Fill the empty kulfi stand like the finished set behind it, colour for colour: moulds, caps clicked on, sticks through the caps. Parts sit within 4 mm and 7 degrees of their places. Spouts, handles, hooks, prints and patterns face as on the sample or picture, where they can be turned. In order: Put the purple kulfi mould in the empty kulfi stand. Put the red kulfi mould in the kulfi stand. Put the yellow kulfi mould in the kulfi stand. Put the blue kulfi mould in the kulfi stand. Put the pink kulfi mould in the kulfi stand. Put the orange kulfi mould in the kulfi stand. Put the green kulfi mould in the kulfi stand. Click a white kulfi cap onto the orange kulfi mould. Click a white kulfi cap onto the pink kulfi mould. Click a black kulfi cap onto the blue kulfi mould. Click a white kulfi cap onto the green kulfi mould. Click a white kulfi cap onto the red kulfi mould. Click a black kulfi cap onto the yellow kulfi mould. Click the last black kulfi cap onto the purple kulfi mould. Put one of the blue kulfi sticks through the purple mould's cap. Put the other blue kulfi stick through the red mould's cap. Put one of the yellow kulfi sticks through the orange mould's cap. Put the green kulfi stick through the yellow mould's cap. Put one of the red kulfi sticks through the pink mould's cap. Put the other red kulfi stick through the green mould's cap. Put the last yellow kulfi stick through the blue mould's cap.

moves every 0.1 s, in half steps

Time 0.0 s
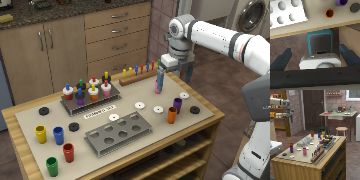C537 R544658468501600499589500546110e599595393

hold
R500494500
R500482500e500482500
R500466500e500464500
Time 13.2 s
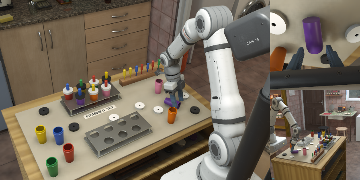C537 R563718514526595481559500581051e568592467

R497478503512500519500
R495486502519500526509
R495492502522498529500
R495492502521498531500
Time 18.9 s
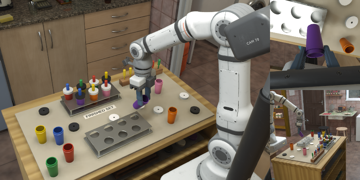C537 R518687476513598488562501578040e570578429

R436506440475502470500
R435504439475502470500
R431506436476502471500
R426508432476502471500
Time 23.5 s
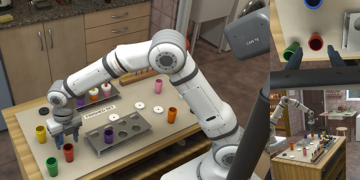C537 R449704433501600500583500556057e527595422

R497506497501500503500
hold
hold
R502512507
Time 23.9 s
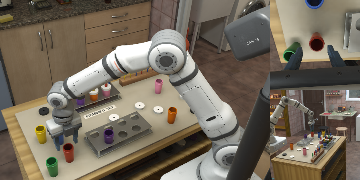C537 R449704433500600500582500557057e527595421

R504526512
R503536510
R501538503
R500532500
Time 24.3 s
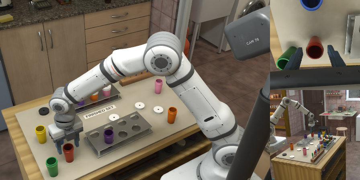C537 R450712434500600500582500557057e524597422

R500522500500500500493
R500510500
R500506500
R500502500500500500493
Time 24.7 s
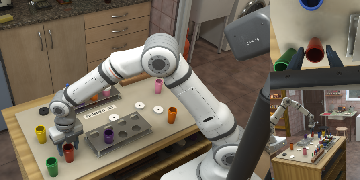C537 R449714434500600500582500557046e523599423

hold
R500500500500500500493
hold
R501500498500500500493
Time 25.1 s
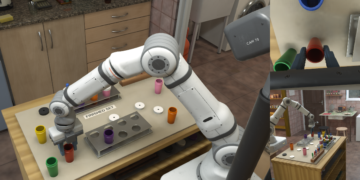C537 R449714435500600500582500557039e523599423

hold
hold
hold
R503482503
R507464509
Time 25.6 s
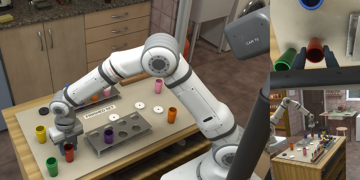C537 R450713435500600500582500557038e524598423

R522448527
R539442546
R550440562
R558440571
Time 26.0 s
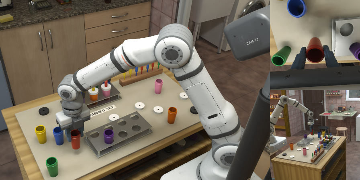C537 R455703441499600500582501557038e533591425

R561446574
R560454570
R547472554
R531488538
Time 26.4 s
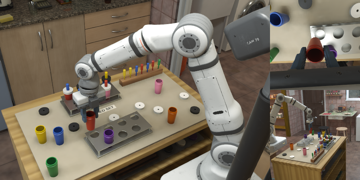C537 R469692457499600499582501557038e544586429

R514498520
hold
hold
hold
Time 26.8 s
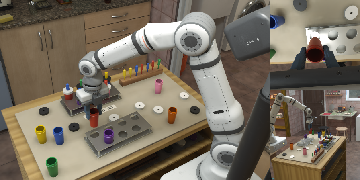C537 R471692460500600500582500557038e545585430

R501514498
R501532498
R500550500
R500560500501500503500
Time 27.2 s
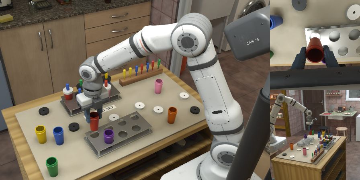C537 R471696460500600500582500557038e543587431

R500564500
R500558500
R500542500
R500526500
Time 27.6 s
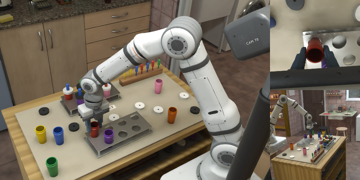C537 R471710460499600500582501557038e537590433

R500512500
R500504500500500500512
hold
R500500500
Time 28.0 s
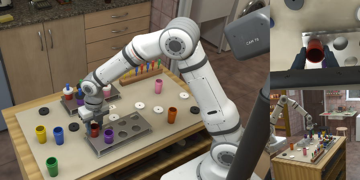C537 R471712460499600500582501557038e536591433

hold
hold
hold
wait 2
R500482500
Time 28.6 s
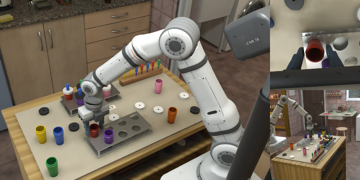C537 R471712460499600500582501557050e536591433

R501466498
R499460497
R492466499
R469476498
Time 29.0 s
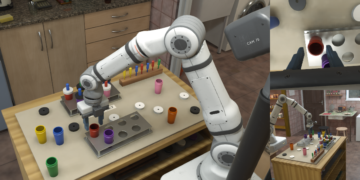C537 R470704459499600500582501557050e539589432

R444482497500500500507
R420488493
R405490492
R399492492
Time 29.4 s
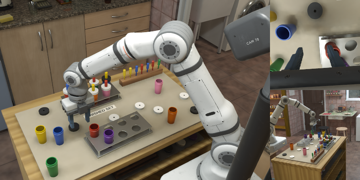C537 R454701459499600500582500557057e530594432

R396494493500500500500
R396498493
R397500491500500500500
R403504492
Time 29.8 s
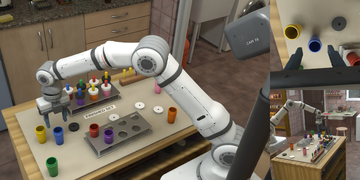C537 R432701457500600500582500557057e516607433

R413510493
R438516495
R465516498
R487510500
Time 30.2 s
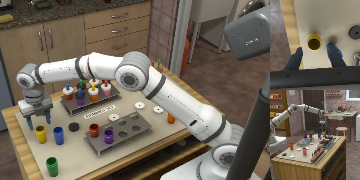C537 R418704456500600500582500557057e505620433

hold
R500500500
hold
R499500502
R499512504
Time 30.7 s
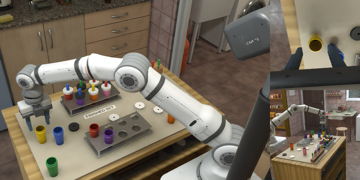C537 R418704456500600500582500557057e505621433

R501528504
R501536504
R499536502
R500530500
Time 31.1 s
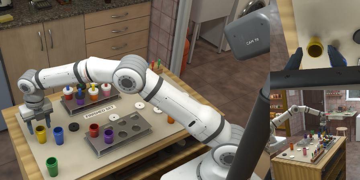C537 R418711457499600500582500557057e504623434

R501522498498500499493
R500512500
R500506500500500500500
hold
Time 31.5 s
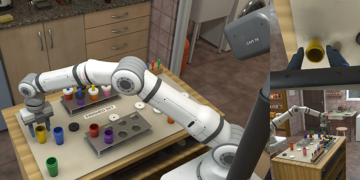C537 R418714457500600500582500557050e503625434

R500500500500500500493
hold
R502500501500500500493
hold
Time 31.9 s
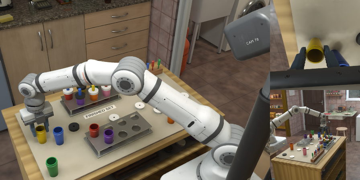C537 R418714457500600500582500557039e503625434

R501498498500500500493
hold
hold
hold
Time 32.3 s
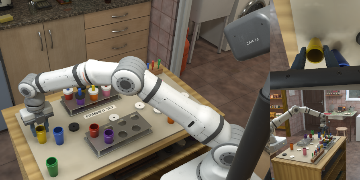C537 R418714457500600500582500557038e503625434

R500478500
R502454501
R506422500
R514402503
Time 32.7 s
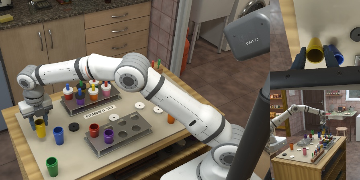C537 R418703457500600500582500557038e505621434

R528400505
R546412508
R572434512
R591454517
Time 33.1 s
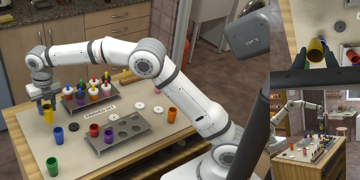C537 R430686459499600500582501557038e515608433

R605474520
R612488520
R614500521501500498500
R614506521
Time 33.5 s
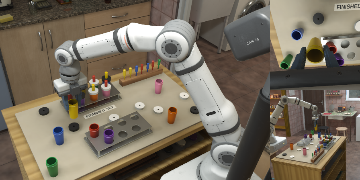C537 R451684463499600500582501557038e533592432

R613512523
R611514522
R605518520
R596522517
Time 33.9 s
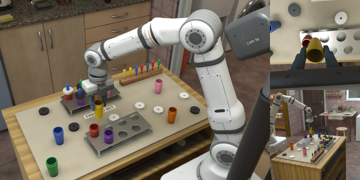C537 R477687468499600500582501557038e549584431

R566524512
R535522508
R512516502
R504506499
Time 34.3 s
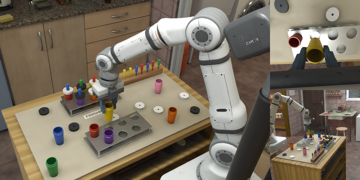C537 R484691469500600500582500557038e554582431

hold
hold
R499516502
R499534502
